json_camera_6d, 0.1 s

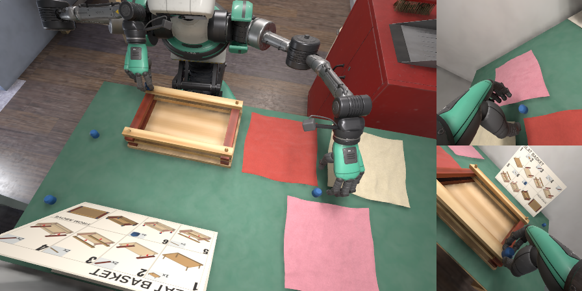R -245 -219 810, -1 47 88, -1 88 -47, 11, tips 14 34 123, 26 59 124, 1 61 124, -10 44 56, -22 42 51. L 310 95 652, -1 48 88, -16 -87 47, 60, tips 15 -9 124, 21 -84 126, 4 -84 125, -13 -85 122, -28 -87 109. Base. Camera 1511, 1 -48 -88
{"right": {"position": [-0.245, -0.219, 0.810], "rotation": [1.000, 0.016, 0.000, -0.014, 0.882, -0.470], "gripper": 0.011, "thumb": [0.014, 0.034, 0.123], "index": [0.026, 0.059, 0.124], "middle": [0.001, 0.061, 0.124], "ring": [-0.010, 0.044, 0.056], "little": [-0.022, 0.042, 0.051]}, "left": {"position": [0.310, 0.095, 0.652], "rotation": [-0.987, 0.136, -0.082, -0.158, -0.868, 0.471], "gripper": 0.060, "thumb": [0.015, -0.009, 0.124], "index": [0.021, -0.084, 0.126], "middle": [0.004, -0.084, 0.125], "ring": [-0.013, -0.085, 0.122], "little": [-0.028, -0.087, 0.109]}, "base": [0.000, 0.000, 0.000]}

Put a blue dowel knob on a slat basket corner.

{"right": {"position": [-0.247, -0.214, 0.817], "rotation": [1.000, 0.017, 0.000, -0.015, 0.886, -0.463], "gripper": 0.001, "thumb": [0.023, 0.078, 0.095], "index": [0.019, 0.033, 0.111], "middle": [0.004, 0.036, 0.109], "ring": [-0.010, 0.044, 0.055], "little": [-0.021, 0.042, 0.051]}, "left": {"position": [0.309, 0.096, 0.652], "rotation": [-0.987, 0.136, -0.081, -0.158, -0.868, 0.471], "gripper": 0.060, "thumb": [0.015, -0.009, 0.124], "index": [0.021, -0.083, 0.126], "middle": [0.004, -0.084, 0.125], "ring": [-0.013, -0.085, 0.122], "little": [-0.028, -0.087, 0.109]}, "base": [0.000, 0.000, 0.000]}
